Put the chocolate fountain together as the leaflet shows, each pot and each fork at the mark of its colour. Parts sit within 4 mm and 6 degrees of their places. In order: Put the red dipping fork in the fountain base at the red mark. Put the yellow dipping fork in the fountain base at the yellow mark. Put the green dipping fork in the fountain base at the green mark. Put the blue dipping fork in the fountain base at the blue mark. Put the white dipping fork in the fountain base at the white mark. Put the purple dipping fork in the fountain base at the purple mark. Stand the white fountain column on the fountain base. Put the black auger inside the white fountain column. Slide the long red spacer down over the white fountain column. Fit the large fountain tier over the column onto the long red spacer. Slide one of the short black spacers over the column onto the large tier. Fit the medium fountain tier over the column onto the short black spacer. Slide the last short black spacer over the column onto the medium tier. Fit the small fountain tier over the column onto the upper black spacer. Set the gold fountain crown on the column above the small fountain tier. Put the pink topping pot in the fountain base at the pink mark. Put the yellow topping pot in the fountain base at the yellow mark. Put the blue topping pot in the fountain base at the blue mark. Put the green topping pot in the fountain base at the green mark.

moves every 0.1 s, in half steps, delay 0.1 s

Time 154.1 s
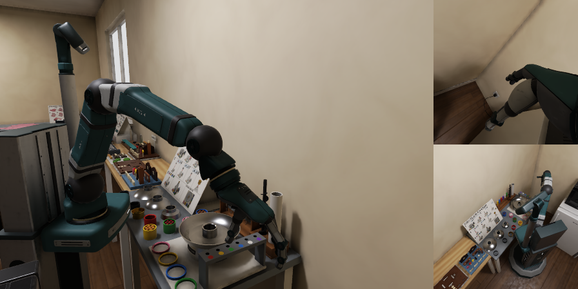C513 R518581367500600500581500441096t515488623i521606624m504606625e423508431

hold
Rm500498500
Ri498500500m500481499
Ri496500500m500456485
Ri495500500m501444462
Rm502458456
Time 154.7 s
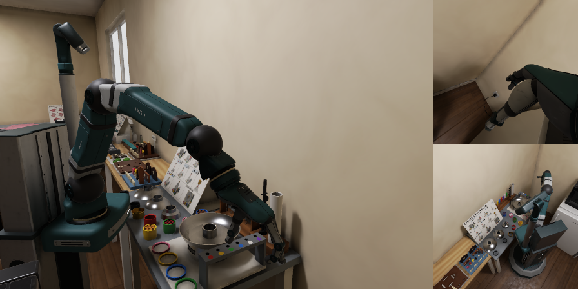C513 R518581367500600500581500441081t515488623i518606624m504562610e423508431

Ri498500500m502481468
hold
Rm501498493
Rm500500495
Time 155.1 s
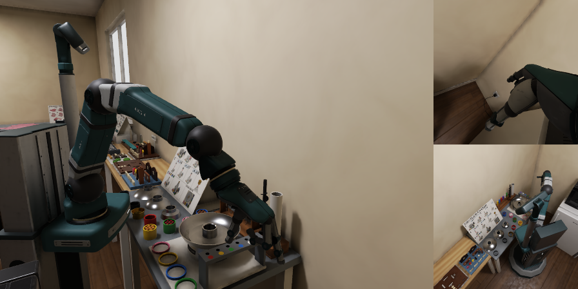C513 R518581367500600500581500441071t515488623i516605624m506543578e423508431

R500498500
R500492500e500492500
R500482500e500482500
R500474500e500472500
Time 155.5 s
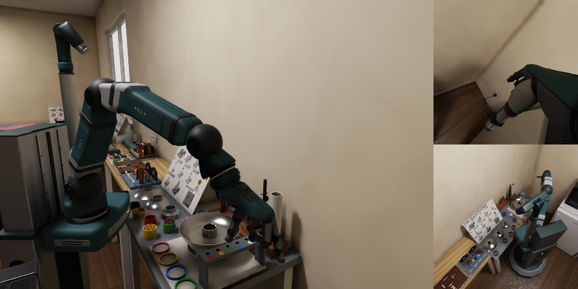C513 R518579367500600500581500441072t515488623i516605624m506544574e423506431

R500468500e500466500
R500460500e500460500
R500452500e500456500
R500446500e498454501
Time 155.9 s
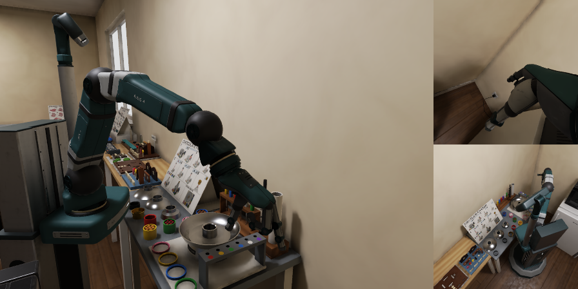C513 R518571367500600500581500441072t515488623i516605624m506544574e423498431

R500448500e498454501
R500452500e500456500
R500456500e500456500
R500456500e500456500
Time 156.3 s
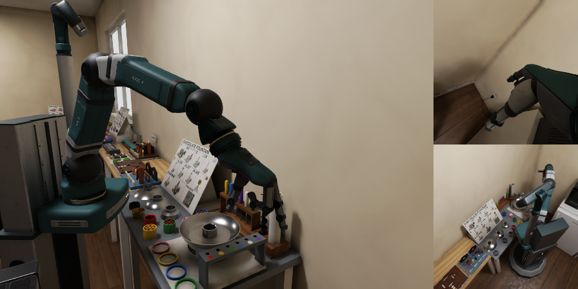C513 R518561367500600500581500441072t515488623i516605624m506544574e422489431

R500456500e500456500
R500456500e500456500
R500458500e500456500
R500456500e500456500
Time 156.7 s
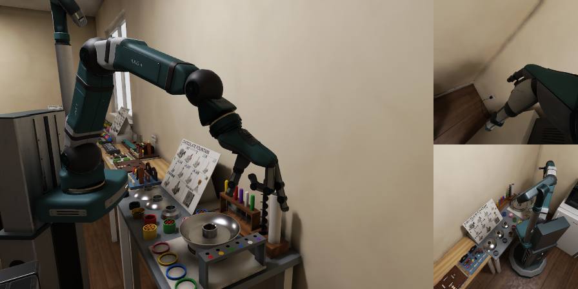C513 R518553367500600500581500441072t515488623i516605624m506544574e422482431

R500458500e500456500
R500454500e500456500
R498456501e500456500
R500458500e500456500
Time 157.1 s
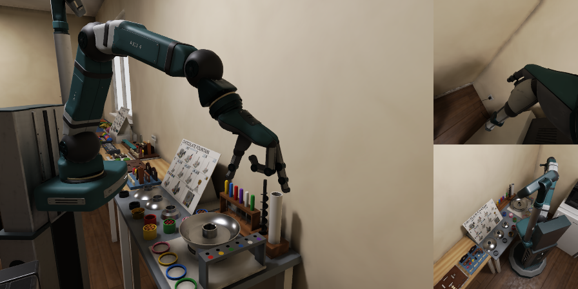C513 R518542367500600500581500441072t515488623i516605624m506544574e422470431

R500458500e500456500
R500458500e500456500
R500456500e500456500
R500454500e500456500
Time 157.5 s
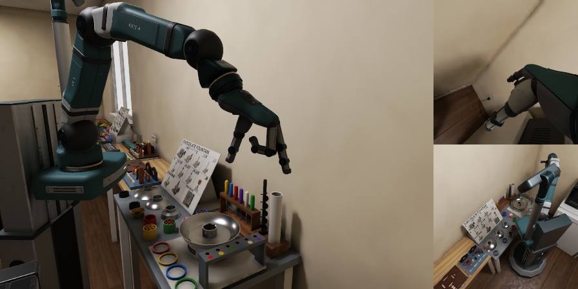C513 R518534367500600500581500441072t515488623i516605624m506544574e422461431

R500456500e500456500
R500458500e500456500
R500454500e500456500
R500454500e500456500
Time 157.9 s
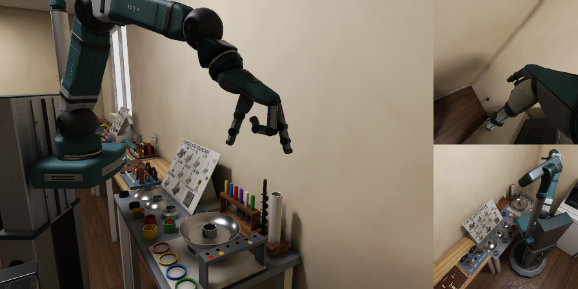C513 R518524367500600500581500441072t515488623i516605624m506544574e422452431

R500456500e500456500
R500458500e500456500
R500456500e500456500
R500458500e500456500
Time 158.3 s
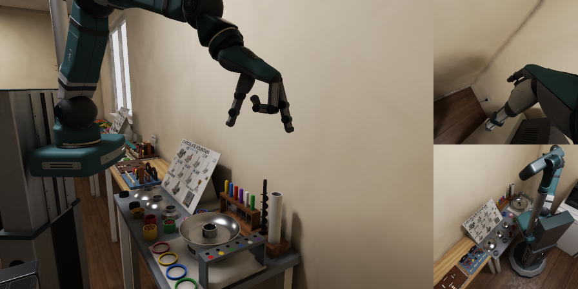C513 R518516367500600500581500441072t515488623i516605624m506544574e422445431

R500456500e500456500
R500460500e500456500
R500464500e502456499
R500474500e502464499
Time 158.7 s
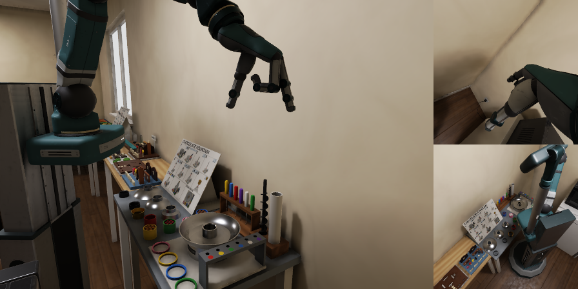C513 R518507367500600500581500441072t515488623i516605624m506544574e423434431

R500482500e500478500
Re500492500
hold
hold
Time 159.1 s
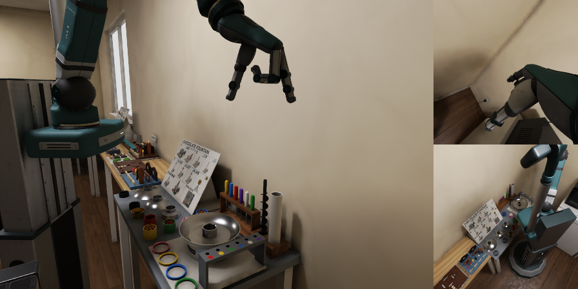C513 R518505367500600500581500441072t515488623i516605624m506544574e423431431

B499500502
B493500512
B483500529
R497496503 B472499547
B465498560
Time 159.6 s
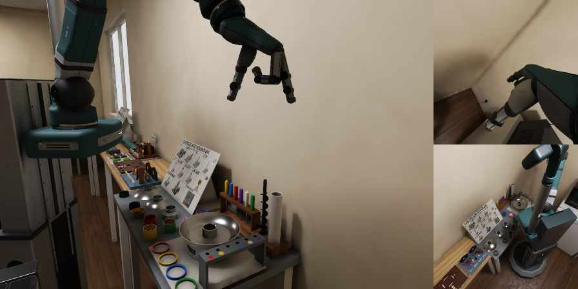C513 R519505374500600500584500446072t515488623i516605624m506544574e418431434

R497496503 B460498568
B459497569
B461498565
B466498556
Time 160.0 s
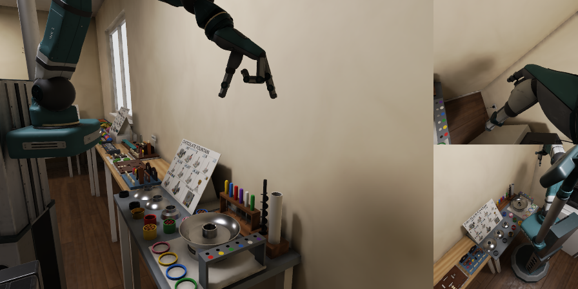C513 R515504403500600500593500463072t515488623i516605624m506544574e405431442

B474499541
B485499525
R504502499
R506502498
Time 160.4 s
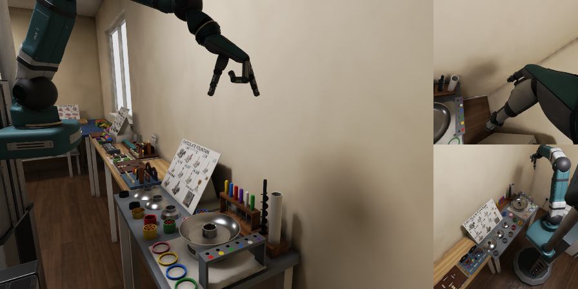C513 R510504418500600500596500473072t515488623i516605624m506544574e399431445

hold
hold
hold
hold
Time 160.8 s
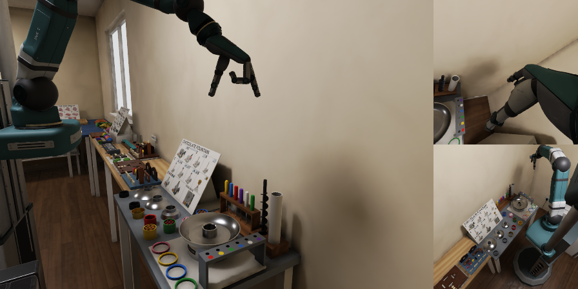C513 R510504417500600500596500473072t515488623i516605624m506544574e399431445

hold
R501514514500498500500t500510501i499490501
R502530532500494500500t500512501i499489501
R505550552500490500500t500514501i500487501
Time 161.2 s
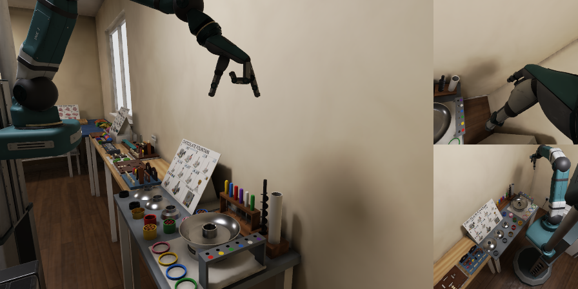C513 R510506419500600500597500474064t515493624i515599625m506544574e399431445

R509564567500488500500t500512500i500487500
R511572577500486500500t500513500i500487500
R510576582500484500500t500513500i500488500
R509578584500484500500t500512500i500488500
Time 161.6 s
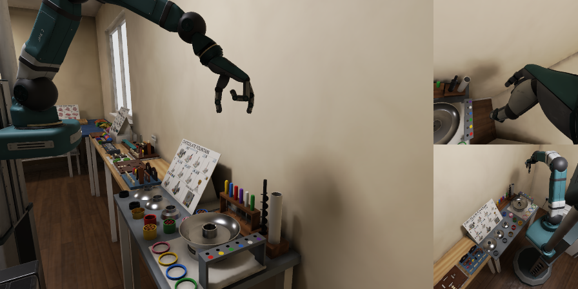C513 R512519432500600500599500483040t515509624i515583625m506544574e404433449

R509578584500486500500t500510500i500488500
R509578584502486499500t500509500i500495500
R510576586502486499500t500507500i500495500
R510576586500484500500t500503499i500493499m500500499
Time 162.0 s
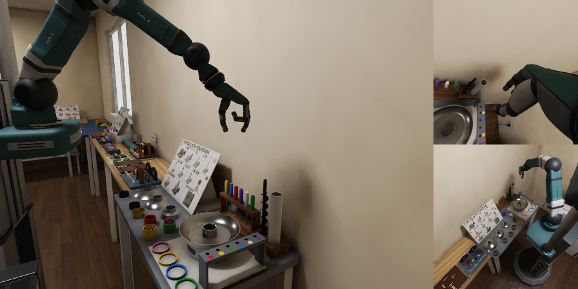C513 R514534447500600500600500492023t515520624i515572625m506544574e409436452

R509576584500484500500t500502500i500497500m500500501
R509578584499486498500t501507499i501492499m500500499
R509578584501486497500t500501500i500501500m500500501
R509578584502486499500
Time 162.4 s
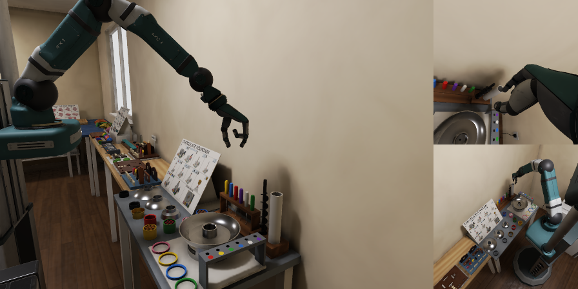C513 R516552466500600500600500505013t516526624i516566625m506543574e420445459

R509576584500486500500
R510576586500486500500
R507578585500486500500
R508578583501486497500
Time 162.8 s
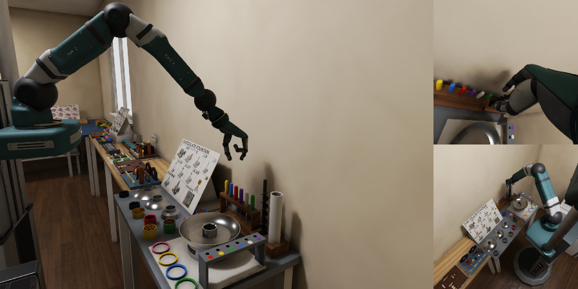C513 R517566481499600500599501514016t515525624i515569625m506543575e426453465

R507578579501486497500
R506578566500490500500
R504576550500492500500
R503564529
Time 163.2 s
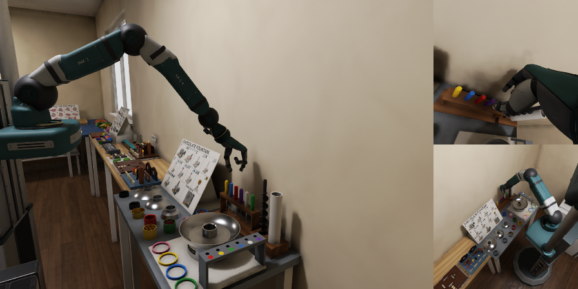C513 R519583497499600500597501523016t515525624i515569625m506543575e433466473

R501546513
R499522503
R500508500
R500500500
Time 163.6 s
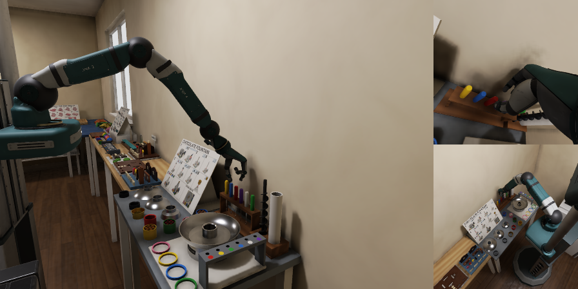C513 R519593501500600500597500525016t515525624i515569625m506543575e436474475

hold
hold
hold
R500526500t500504500i500497500
R502552499
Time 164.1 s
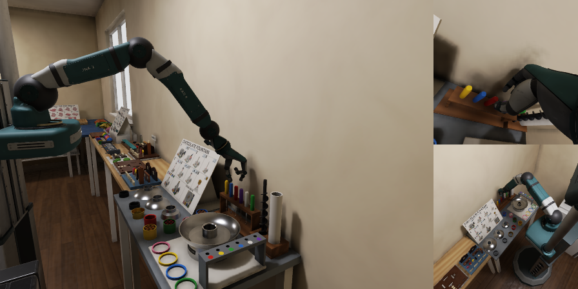C513 R519593501500600500597500525016t515525624i515569625m506543575e437475476

R502556499i500497500
R502540499t500503500i500497500
R499522498t500503500i500497500
Ri500497500
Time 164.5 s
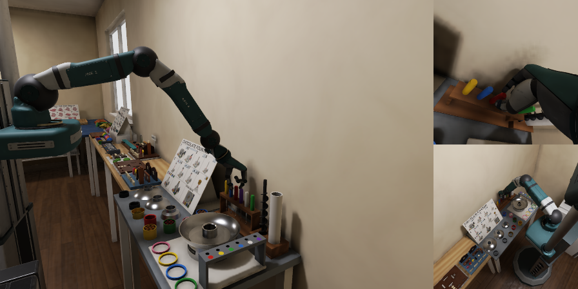C513 R520603501500600500597500525010t516529624i516565625m506543575e439482476

Rt500503500i500496500
Rt500503500
Rt499503500i500496500
Rt499503500i500496500
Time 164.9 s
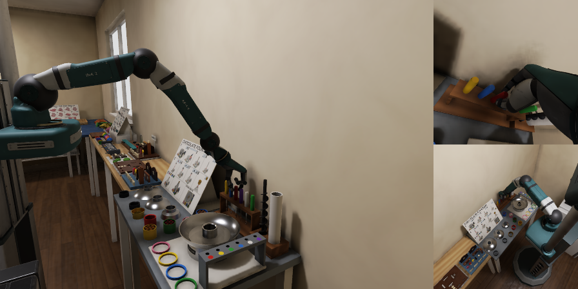C513 R520604500500600500597500525006t516532624i516562625m506543575e439482476

Rt500499500i500499500
Rt501504499i501496499m500500499
Rt501508497i501493497m500500497
Rt501510497i501491497
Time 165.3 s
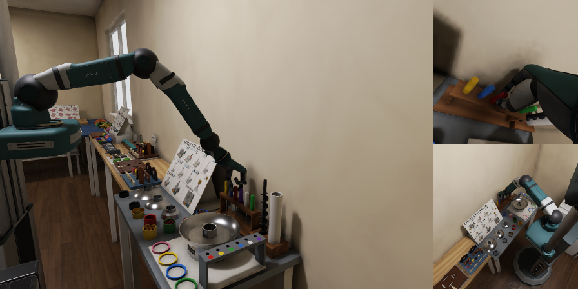C513 R520604500500600500597500525005t515532624i516560625m506543575e439482476

Ri501492497m500500497
Rt501509497i502491497m500500497
R500496500m500500497
R500480500t501509498m500500497
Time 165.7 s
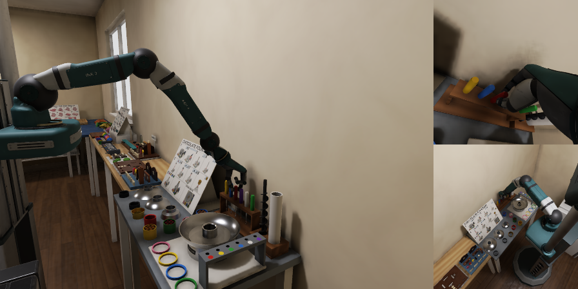C513 R520604500500600500597500525003t516534624i516559625m506544570e439482476

R500460500
R500434500m500500497
R500412500
R500402500500500500500
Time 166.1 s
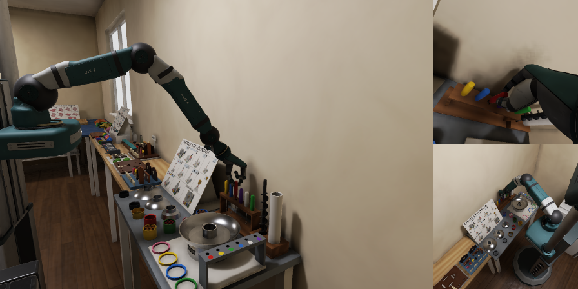C513 R520596500500600500597500525003t516534624i517559625m506544568e437476475

R499400498m500500497
R496400491500502500500
R492408475500504500500
R482444443500510500500m500501498
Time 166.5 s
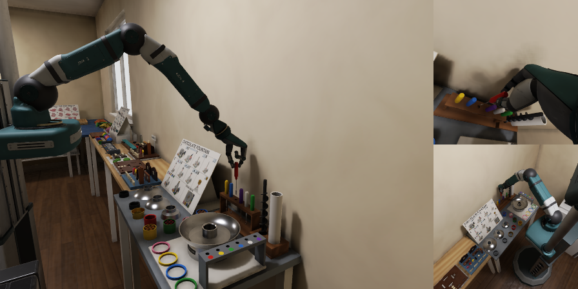C513 R519573499501600500597499524003t516534624i517559625m507544564e428458472

R474484411501514502500
R470506396499516503500
R470510394500518500500
R467512393500518500500
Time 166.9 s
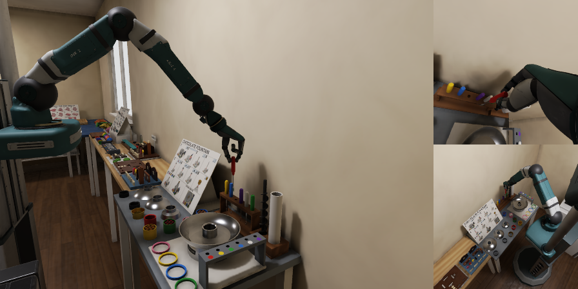C513 R514569481500600500599500514003t516534624i517559625m507545563e425452464

R466512391500520500500
R468512390499520503500
R471512391499520503500
R471510391500520500500
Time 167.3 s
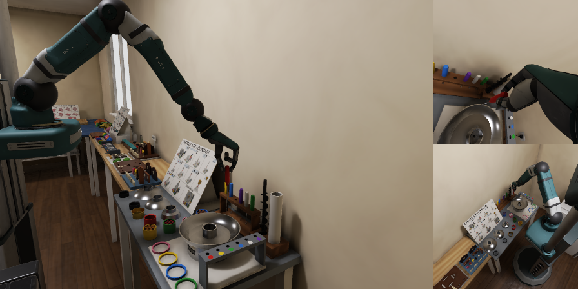C513 R507571460500600500600500500003t516534624i517559625m507545563e424450455

R468512390500522500500
R465512389500522500500
R467512388498522501500
R468510390498522501500
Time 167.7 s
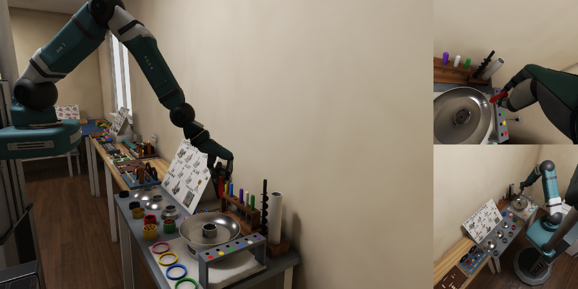C513 R502574441500600501599500486003t516534624i517559625m507545563e422449447

R468512390498522501500t502509497i500492497
R468516396498520501500
R470518406500518500500
R480522433500514500500
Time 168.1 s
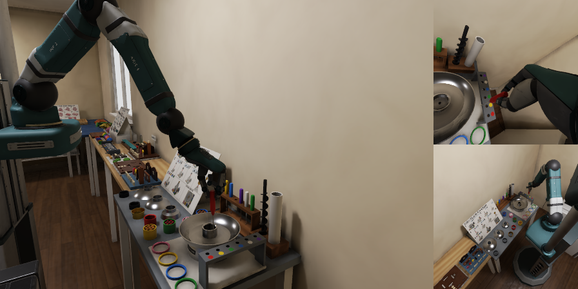C513 R496576419500600500596500471003t516534624i516559625m507545563e421450437

R489524459500508500500
R493518481
hold
hold
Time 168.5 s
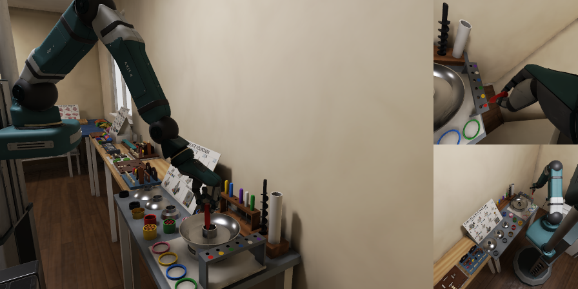C513 R493581410500600500593500464003t517534624i516560625m507545563e422453432

hold
hold
R500500500500500500500
R500502500
R497502499
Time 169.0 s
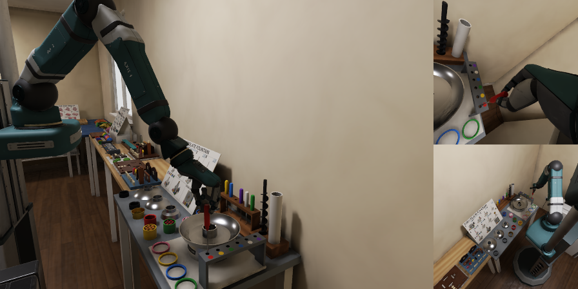C513 R492581409500600500593500464003t517534624i516560625m507545563e422453432

R497504499
R498506501
R500510500
R500510500
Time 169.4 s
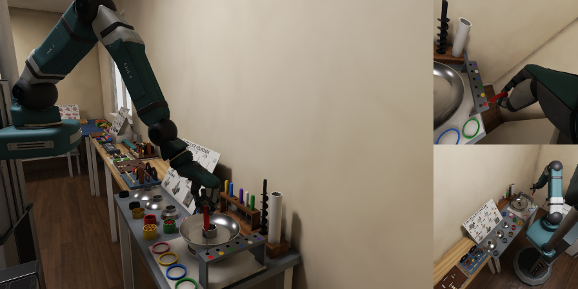C513 R492582409500600500593500464003t517534624i516560625m507545563e422453432

R500508500
R500504500
Rt500509498
hold
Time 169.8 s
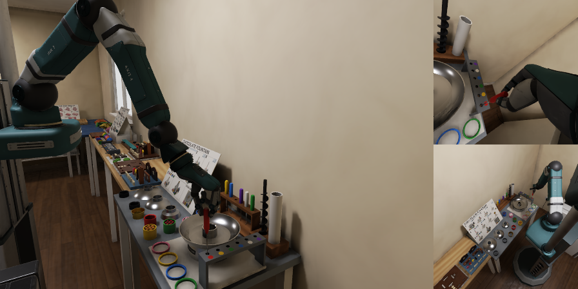C513 R492583409500600500593500464003t517534624i516560625m507545563e423454432

hold
hold
R500514500
R500530500
